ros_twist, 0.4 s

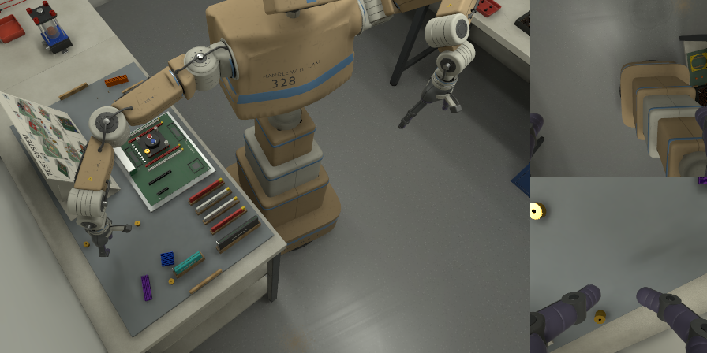R 228 -726 99, -5 -12 -99, 91 -41 0, 30, tips 0 -24 146, 0 23 147. L 369 254 361, 0 0 -100, 0 -100 0, 126, tips 0 75 146, 0 -74 147. Base. Camera 845 -474 1388, -42 20 -88, 43 90 0

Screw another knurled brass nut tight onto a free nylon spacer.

right_twist: {linear: {x: -0.128, y: -0.153, z: -0.035}, angular: {x: -0.20, y: 0.02, z: 1.18}}
right_gripper: {position: 0.030}
right_thumb: {thumb_x: 0.000, thumb_y: 0.000, thumb_z: 0.000}
right_index: {index_x: 0.000, index_y: 0.000, index_z: 0.000}
left_twist: {linear: {x: -0.001, y: 0.000, z: 0.000}, angular: {x: 0.00, y: 0.00, z: 0.00}}
left_gripper: {position: 0.126}
left_thumb: {thumb_x: 0.000, thumb_y: 0.000, thumb_z: 0.000}
left_index: {index_x: 0.000, index_y: 0.000, index_z: 0.000}
cmd_vel: {linear: {x: 0.000, y: 0.000}, angular: {z: 0.000}}
